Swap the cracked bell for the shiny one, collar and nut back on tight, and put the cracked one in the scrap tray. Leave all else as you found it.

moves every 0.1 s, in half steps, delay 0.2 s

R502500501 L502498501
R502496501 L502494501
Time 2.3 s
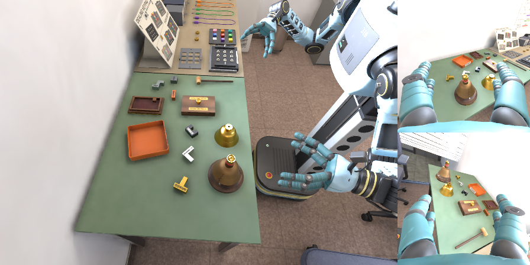C556 R562624450446528420418459540112t519434631i519566631m481566631r481434631e656650497 L558613306414519548549504587112t519566631i519434631m481434631r481566631e652647320

R502484501e500486500 L502484501e500486500
R502468501e500468500 L502468501e500470500
R502452501e500454500 L502452501e500454500
R502438501e496446503 L504438502e498444495
R502434501e494444504 L504434502e498442495
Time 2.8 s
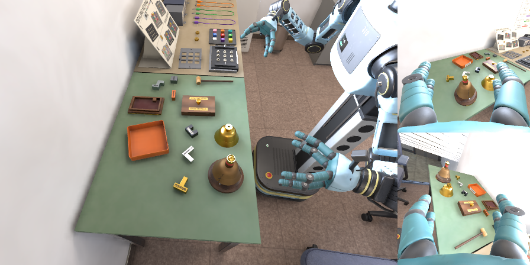C556 R562621450446528420418459540112t519434631i519566631m481566631r481434631e655646498 L558610306414519548549504587112t519566631i519434631m481434631r481566631e651644320

R502436501e496444503 L502436501e499444497
R502442501e500444500 L502442501e500444500
R502442501e500444500 L502442501e500444500
R502444501e503444499 L502444501e500444500
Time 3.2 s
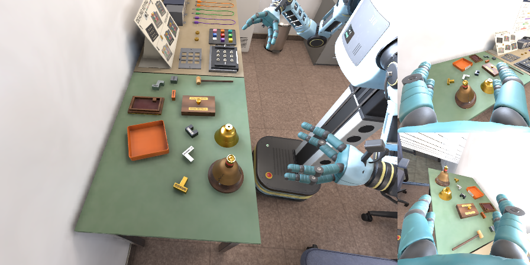C556 R562611450446528420418459540112t519434631i519566631m481566631r481434631e654637498 L558600306414519548550504587112t519566631i519434631m481434631r481566631e651634319

R504444502e503444499 L502442501e500444500
R504444502e500444500 L502442501e500444500
R502444501e501444498 L502444501e500446500
R502446501e503446499 L504448502e501446503
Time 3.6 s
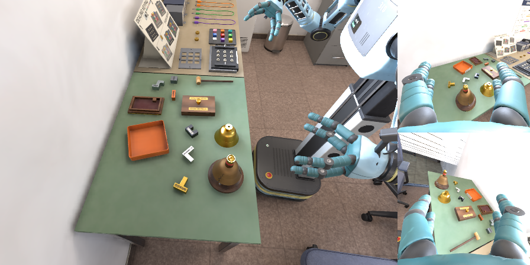C556 R562600450446528420418459540112t519434631i519566631m481566631r481434631e655628498 L558589306414519548550504587112t519566631i519434631m481434631r481566631e651625319

R502456501e506446496 L502456501e503448508
R502470501e509460495 L502470501e503462508
hold
hold
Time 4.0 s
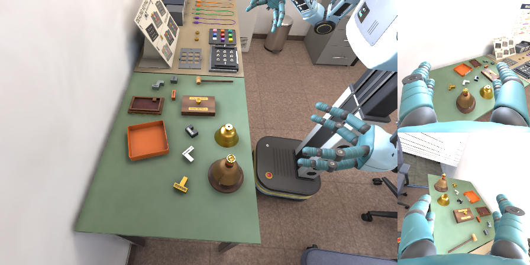C556 R562593450446528420418459540112t519434631i519566631m481566631r481434631e655619498 L558582306414519548550504587112t519566631i519434631m481434631r481566631e651617320

hold
hold
B501500501
B504500507
B509500517
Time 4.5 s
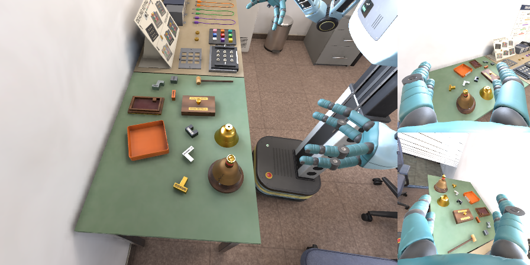C556 R562592450446528420418459540112t519434631i519566631m481566631r481434631e655618497 L558581306414519548549504587112t519566631i519434631m481434631r481566631e651616320

R500500500 B515501529
B521501540
B526501550
B531502559
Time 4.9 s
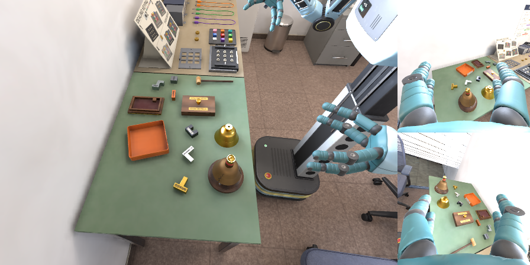C556 R556592444451528417416459535112t519434631i519566631m481566631r481434631e642618497 L561581300411519543544504590112t519566631i519434631m481434631r481566631e652616320

B535503566
B538503572
B540503576
B542503578
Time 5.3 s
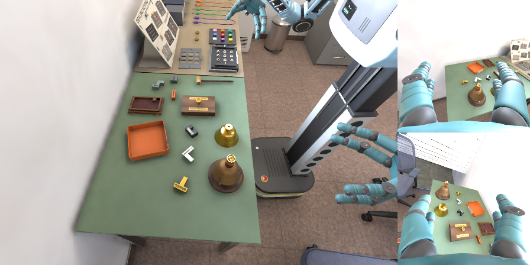C556 R534592422470528409410459517112t519434631i519566631m481566631r481434631e611618492 L568581282405519523524504597112t519566631i519434631m481434631r481566631e655616321

B542503579
B541503578
B539503575
B536503569
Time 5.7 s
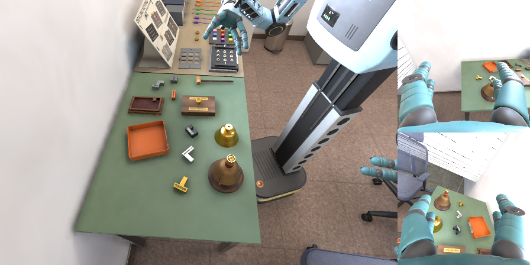C556 R517592396490528405409459498112t519434631i519566631m481566631r481434631e574618478 L580581266402519503504504600112t519566631i519434631m481434631r481566631e657616322

B533503563
L505498503 B529502555
B524501546
B519501535
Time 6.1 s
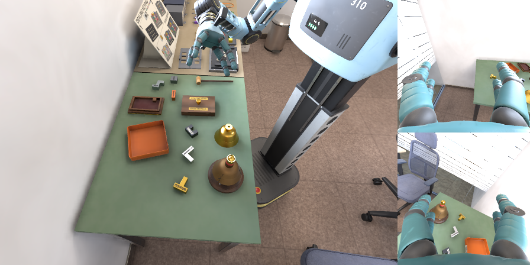C556 R506592364511528405411459478112t519434631i519566631m481566631r481434631e547618461 L596581251404519481482504598112t519566631i519434631m481434631r481566631e659616323

B513501524
B506500512
hold
hold
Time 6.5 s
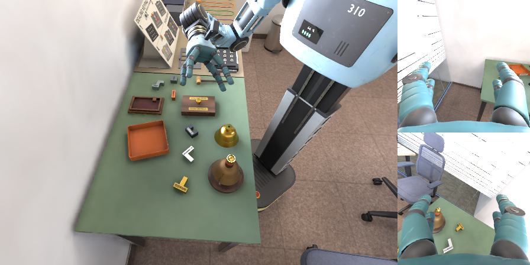C556 R504592353518528406413459471112t519434631i519566631m481566631r481434631e538618453 L602581247405519474474504597112t519566631i519434631m481434631r481566631e660616324

hold
hold
hold
hold
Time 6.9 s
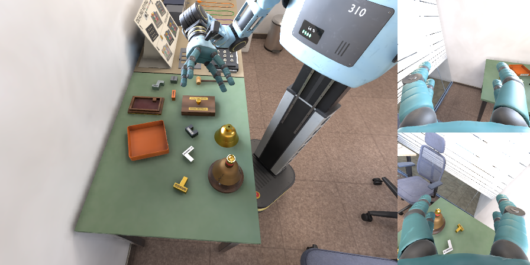C556 R505592353518528406414459471112t519434631i519566631m481566631r481434631e538618453 L603581248405519474474504597112t519566631i519434631m481434631r481566631e660616324

hold
hold
R496506504505508498500t500507500i500493500m500493500r500507500 L490506515493502492500t500493500i500507500m500507500r500493500
R490516506511516496500t500512500i500488500m500488500r500512500 L474516530485506481500t500488500i500512500m500512500r500488500
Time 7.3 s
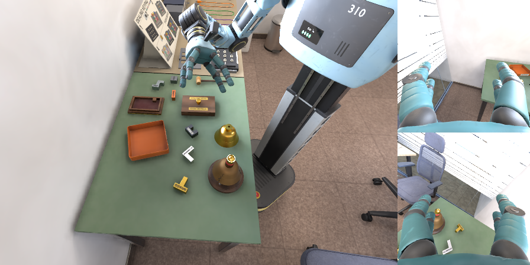C556 R504592353518528406413459471112t519434631i519566631m481566631r481434631e538618453 L603581248405519474474504597112t519566631i519434631m481434631r481566631e660616324

R480530508520530492500t500511500i500489500m500489500r500511500 L453530550474512467500t500488500i500512500m500512500r500488500
R472540511528540489500t500511499i500489499m500489499r500511499 L437542565466518456500t500489500i500511500m500511500r500489500
R465550512532550485500t500511500i500489500m500489500r500511500 L424550572460524449500t500489500i500511500m500511500r500489500
R460556514536558482500t500511500i500489500m500489500r500511500 L417554568457530443500t500489500i500511500m500511500r500489500
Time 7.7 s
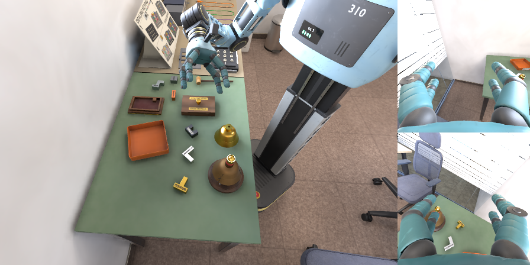C556 R502596354509534407410463478093t519446631i519555632m481555632r481445632e539618454 L598585252407527475479515597092t519554631i519445631m481445631r481555631e661616327

R458560513536562477500t500512500i500488500m500488500r500512500 L412558552457534443500t500489500i500511500m500511500r500489500
R455562514537566476500t500512500i500489500m500489500r500511500e504512473 L405558538458538441500t500489500i500511500m500511500r500489500
R454562513535566475500t500512500i500489500m500489500r500511500 L394560534460542442500t500489500i500511500m500511500r500489500
R453562515533566474500t500512500i500488500m500488500r500512500 L384558545460546442500t500488500i500511500m500511500r500489500
